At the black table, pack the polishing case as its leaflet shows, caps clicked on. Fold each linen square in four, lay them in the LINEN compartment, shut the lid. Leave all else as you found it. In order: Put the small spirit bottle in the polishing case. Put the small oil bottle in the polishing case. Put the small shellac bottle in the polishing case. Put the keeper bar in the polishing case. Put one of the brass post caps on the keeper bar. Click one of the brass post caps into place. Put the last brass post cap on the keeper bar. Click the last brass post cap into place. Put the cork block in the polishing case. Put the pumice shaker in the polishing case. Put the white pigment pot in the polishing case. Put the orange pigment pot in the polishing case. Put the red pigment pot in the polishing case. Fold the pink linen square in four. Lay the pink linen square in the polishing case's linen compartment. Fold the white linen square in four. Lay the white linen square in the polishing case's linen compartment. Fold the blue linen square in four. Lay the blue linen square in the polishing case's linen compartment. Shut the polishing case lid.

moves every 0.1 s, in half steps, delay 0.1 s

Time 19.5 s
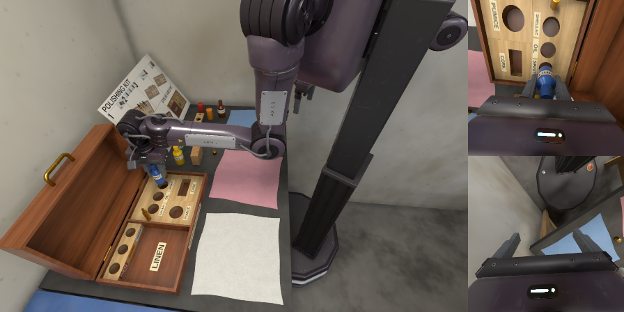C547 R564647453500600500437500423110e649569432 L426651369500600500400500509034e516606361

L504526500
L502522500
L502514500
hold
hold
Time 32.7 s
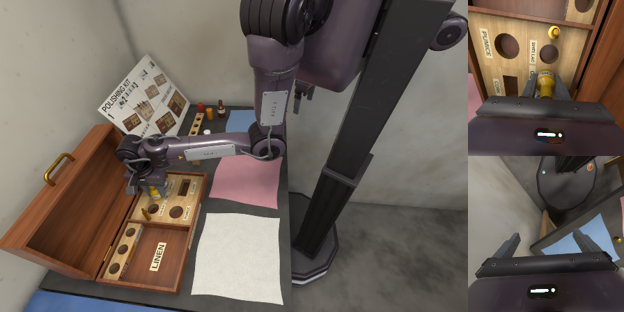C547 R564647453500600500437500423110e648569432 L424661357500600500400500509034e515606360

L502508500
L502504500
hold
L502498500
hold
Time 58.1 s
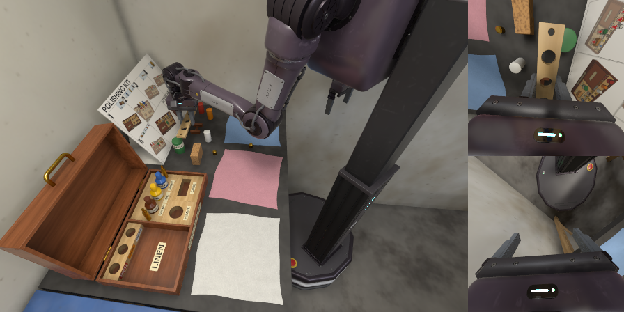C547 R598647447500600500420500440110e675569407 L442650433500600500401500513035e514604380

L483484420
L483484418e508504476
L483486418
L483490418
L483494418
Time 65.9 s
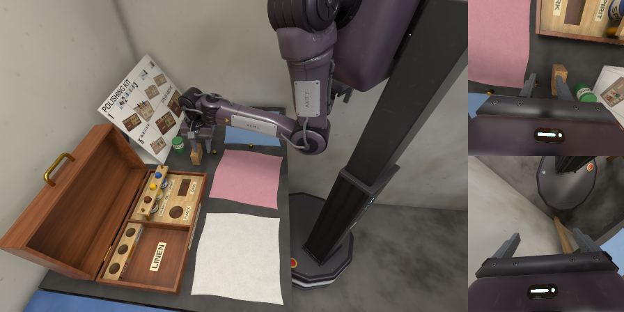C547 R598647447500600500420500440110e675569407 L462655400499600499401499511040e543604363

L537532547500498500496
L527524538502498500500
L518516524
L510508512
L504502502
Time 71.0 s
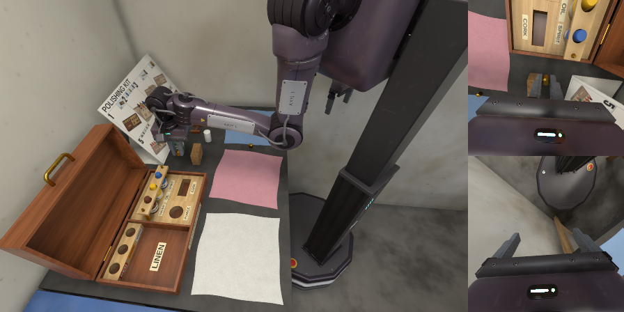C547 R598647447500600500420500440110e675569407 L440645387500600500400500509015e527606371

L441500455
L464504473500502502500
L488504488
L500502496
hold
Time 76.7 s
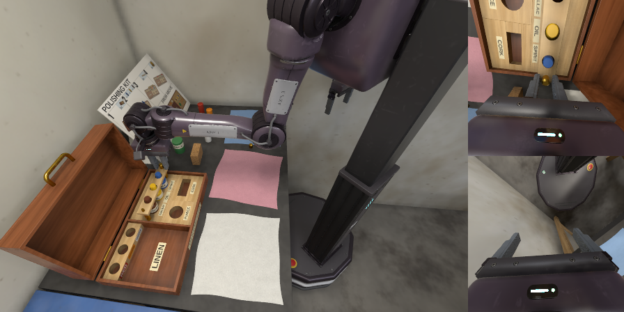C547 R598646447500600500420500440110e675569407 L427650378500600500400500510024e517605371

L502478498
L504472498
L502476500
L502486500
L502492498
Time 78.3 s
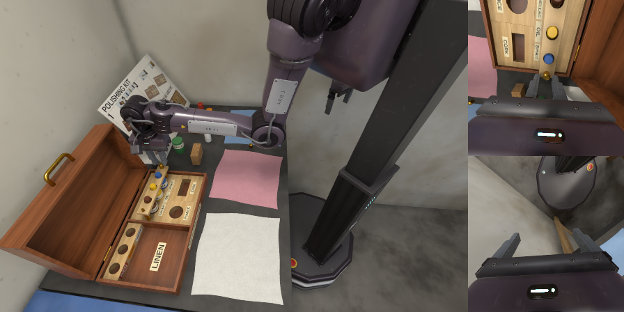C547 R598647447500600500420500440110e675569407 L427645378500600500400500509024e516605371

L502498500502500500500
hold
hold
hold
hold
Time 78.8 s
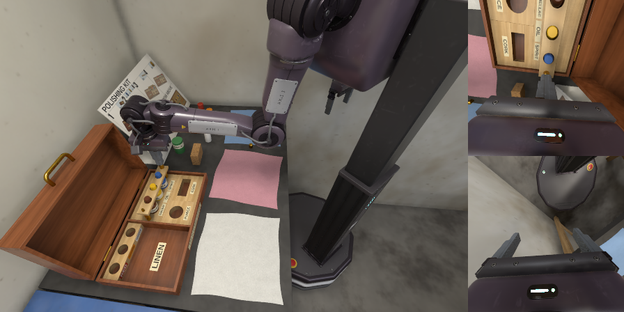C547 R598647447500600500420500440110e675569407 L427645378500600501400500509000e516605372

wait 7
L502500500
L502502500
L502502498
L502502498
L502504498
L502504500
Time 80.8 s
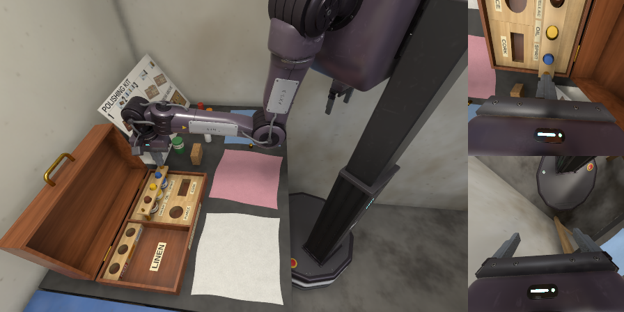C547 R598647447500600500420500440110e675569407 L427646378499600501400499509000e516605372

L502518498
L502520498
L502522500
L502524500
L502524500
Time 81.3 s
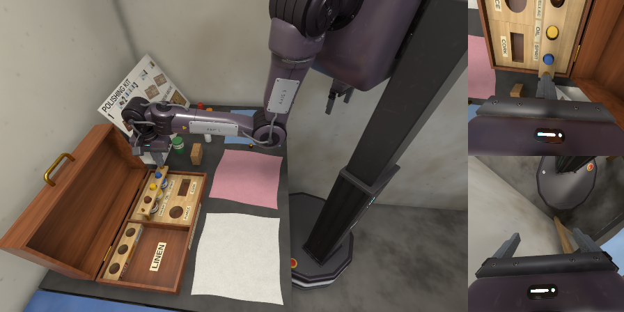C547 R599647447500600500420500440110e675569407 L427646378499600501400499509000e516605372

L502526500
L502528500
L502530500
L502532500
L502534500
hold
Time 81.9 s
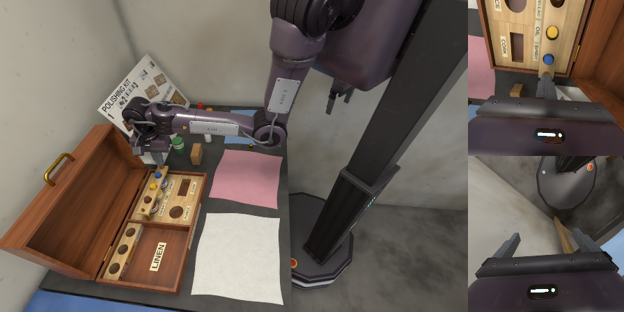C547 R599647447500600500420500440110e675569407 L427646378498600500400498509000e516605371

L494504500500500500500
hold
hold
hold
hold
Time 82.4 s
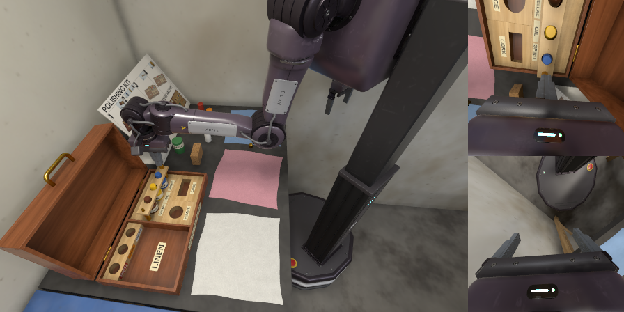C547 R598646447500600500420500440110e675569407 L427646378499600500400499509000e516605371

hold
L500498498
L502490498500500500536
L502486500
L504486500
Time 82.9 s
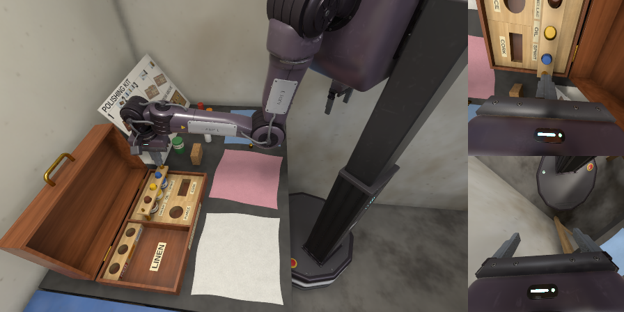C547 R598646447500600500420500440110e675569407 L426645378499600500400499509003e516605372

L504488500
hold
L502496498
hold
hold
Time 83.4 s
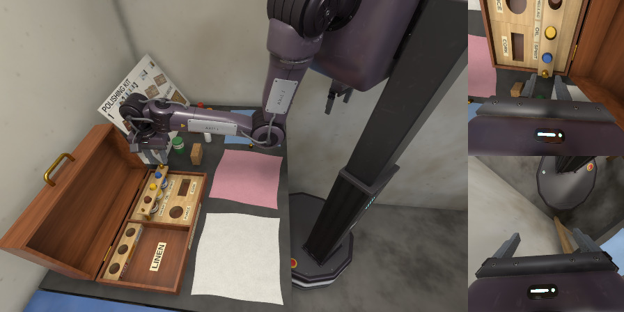C547 R598646447500600500420500440110e675569407 L427643378499600500400499509036e516605372

hold
L502506500
L504514500500500500493
L504522500500500498500
L504528500500500498492
L504522500
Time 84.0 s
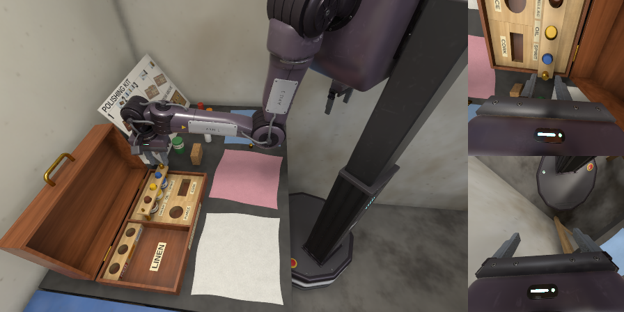C547 R598646447500600500420500440110e675569407 L427647378500600500400500509036e516605371

L504514500
hold
hold
hold
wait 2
L502500498500502500497
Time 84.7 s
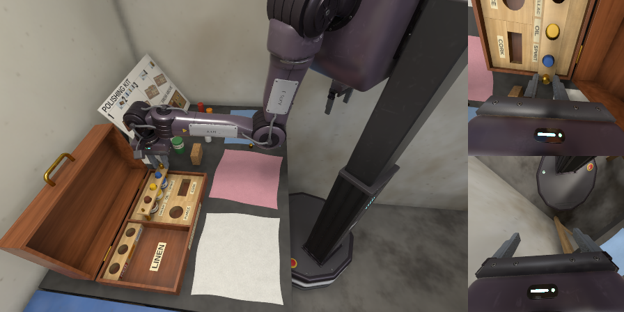C547 R598646447500600500420500440110e675569407 L427650378500600500400500509028e517605371

hold
L502498500500500500500
hold
L502498500500500500497
L502498498
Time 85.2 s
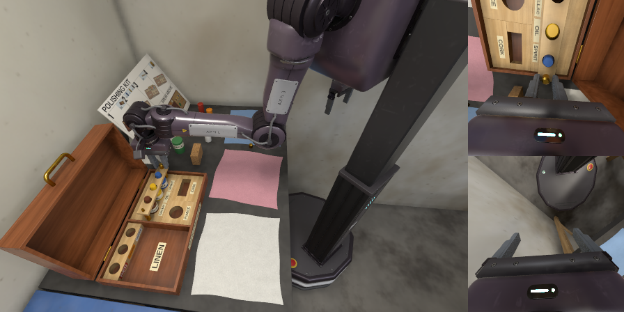C547 R598647447500600500420500440110e675569407 L427650378500600500400500509023e517605371

L502498498500500500497
hold
L502498500500500500497
hold
L502498498500500500497
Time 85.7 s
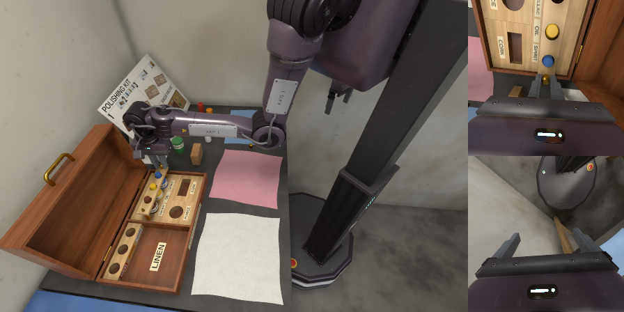C547 R598647447500600500420500440110e675569407 L427650378500600500400500510017e517605371

hold
L502500498500500500497
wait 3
L502498498
L502496498
hold
L502494498
L502492498
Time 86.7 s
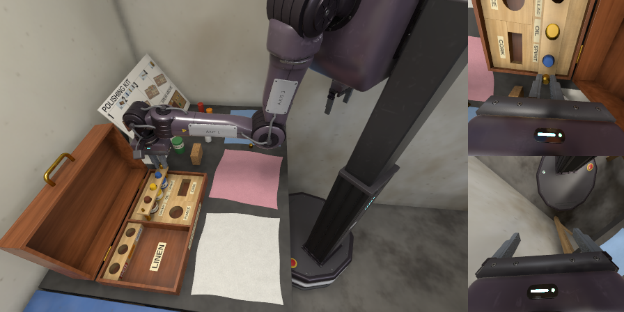C547 R598647447500600500420500440110e675569407 L427650378501600500400501510016e517605371

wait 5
L502494500
hold
hold
L502498500
hold
hold
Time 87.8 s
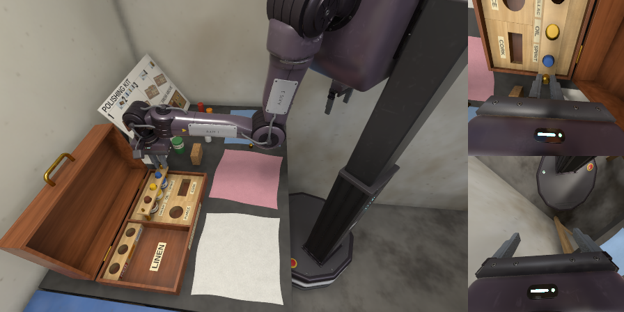C547 R598646447500600500420500440110e675569407 L427649378500600500400500510016e517605371

hold
hold
hold
hold
hold
L502498500500500500519
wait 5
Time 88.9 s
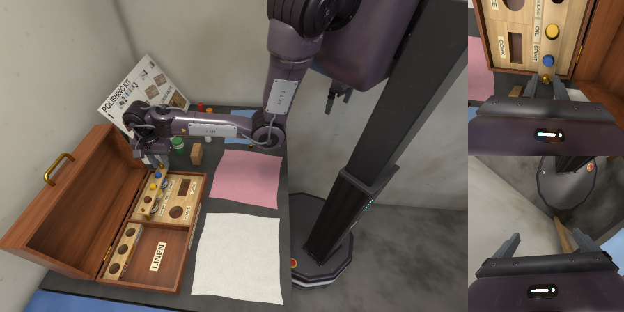C547 R598647447500600500420500440110e675569407 L427649378501600500400501510035e516605371

hold
hold
L504478498
L508460500
L530466515
L557482531
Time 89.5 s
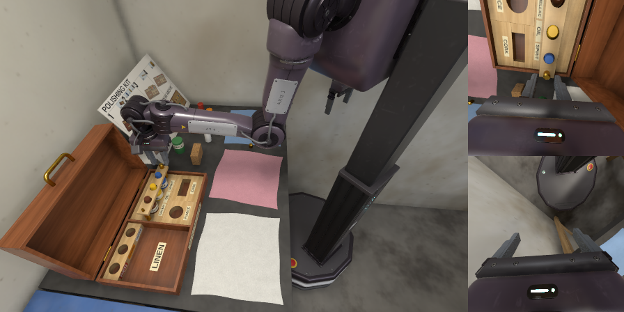C547 R598647447500600500420500440110e675569407 L430644379500600500400500510035e518605372

L575496541
L581506545
L583512545
L581512545
L581512545
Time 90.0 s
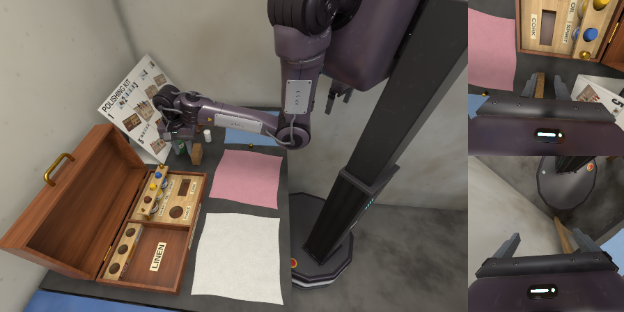C547 R598647447500600500420500440110e675569407 L449645390500600500400500509035e533605370

L581512547
L583514545e551486455
L583518541e541482443
L583524539e535482441
L581526537502500500500
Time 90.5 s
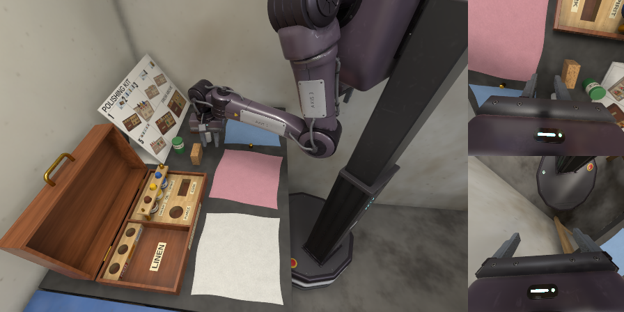C547 R598647447500600500420500440110e675569407 L474650403500600500400500509035e549601355

L581526537
L581524539
L581526539500500500500
L579526537
L571524533
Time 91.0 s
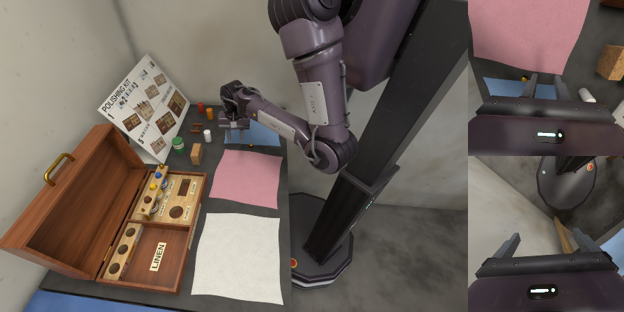C547 R598647447500600500420500440110e675569407 L494657413499600500400499509035e549597342

L561520529
L546514521
L532510513
L518506508
hold
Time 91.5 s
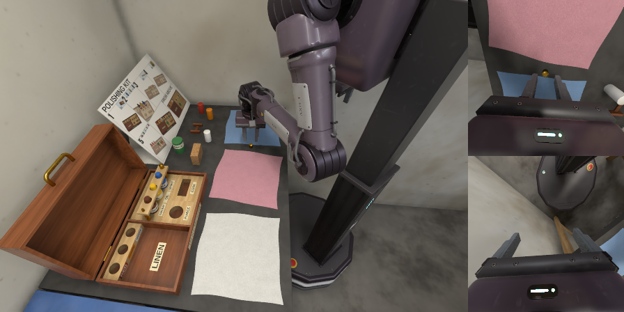C547 R598647447500600500420500440110e675569407 L508661419500600500400500509035e540596335

hold
hold
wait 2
L498498500
L496500500
hold
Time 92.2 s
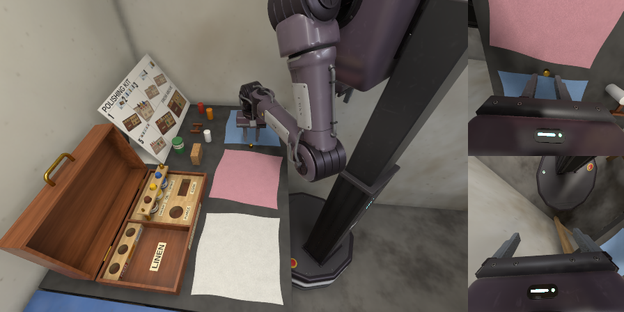C547 R598647447500600500420500440110e675569407 L507661419500600500400500509035e540596336

hold
hold
L500506500
L500514500
L500522500
L500528500
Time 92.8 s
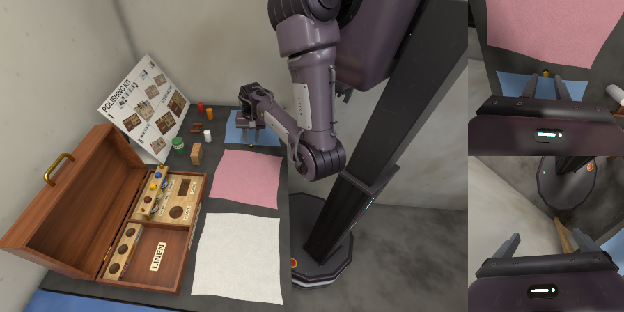C547 R598647447500600500420500440110e675569407 L507663419500600500400500509035e540597336

L500530500
L500530500
L500522500
L500514500
L502506498500498500500
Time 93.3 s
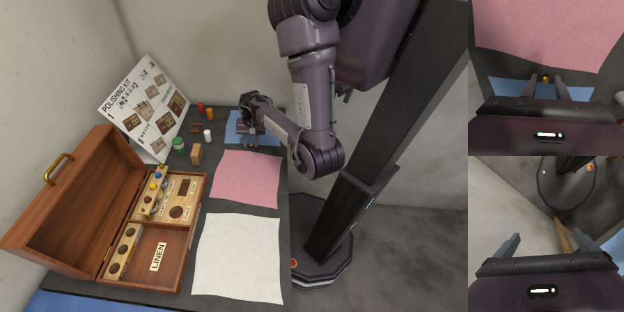C547 R598647447500600500420500440110e675569407 L507670420500600500400500509035e540597338

hold
hold
hold
L500500500500500500466
hold
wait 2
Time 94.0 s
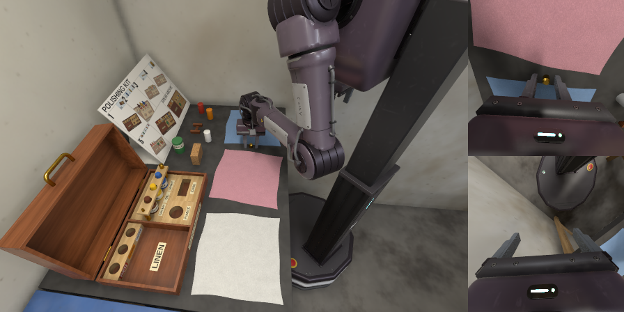C547 R598647447500600500420500440110e675569407 L507671419500600500400500508030e540597338

hold
hold
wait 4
Le508500504
hold
L500494498e506502506
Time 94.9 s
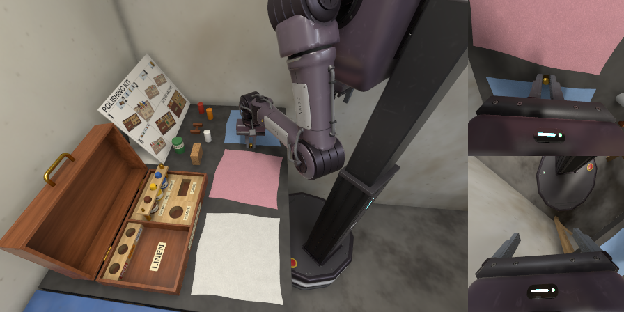C547 R598647447500600500420500440110e675569407 L507671419500600500400500509015e541597338

L496478496
L494460494
L486444488
L476440480
L457452465
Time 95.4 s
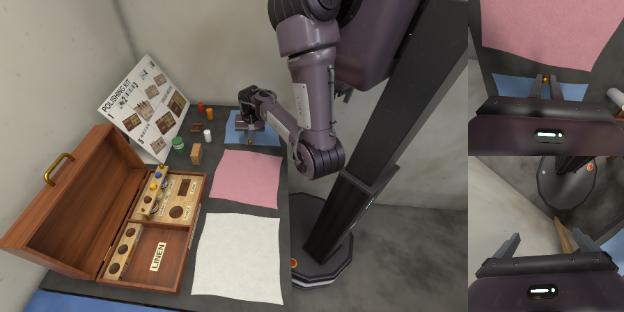C547 R598647447500600500420500440110e675569407 L505661418500600500400500509015e540596336

L443468453
L437478447
L431482445500500502500
L431484443
L431484443
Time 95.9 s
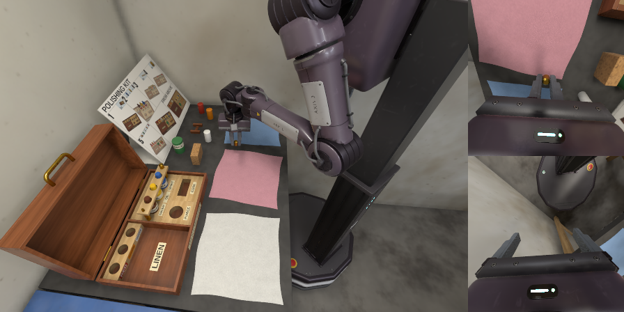C547 R598647447500600500420500440110e675569407 L490654406500600500400500509015e551596340

L431484443e503514544
L431484445
L431484445
L433484443e467518533
L435486439e460518527
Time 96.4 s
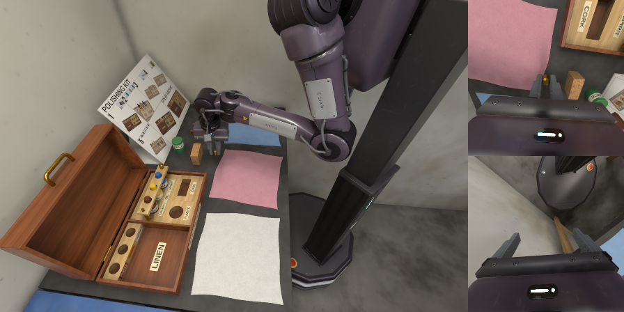C547 R598647447500600500420500440110e675569407 L470649389500600501400500509015e551600355

L437486437e461516529
L441488433e460514527
L443490431e456512523
L445492429
L447492429
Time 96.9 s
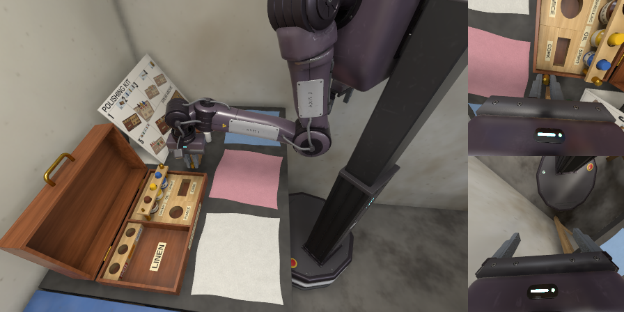C547 R598647447500600500420500440110e675569406 L453646371500600501400500509015e540604363

L447490429
L445490431
L445490431
L447490429
L445492431
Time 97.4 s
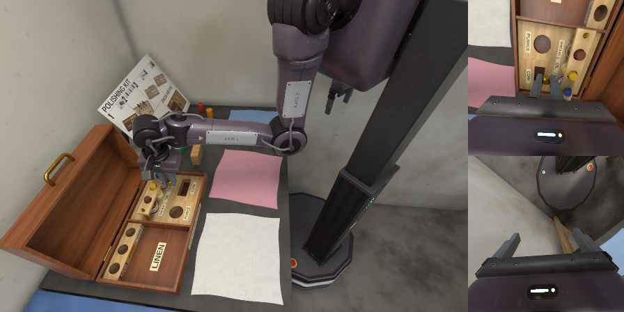C547 R598647447500600500420500440110e675569406 L437644352500600500400500509015e523605364

L443494435
L443496441500502500500
L451500453
L472504473
L490508490
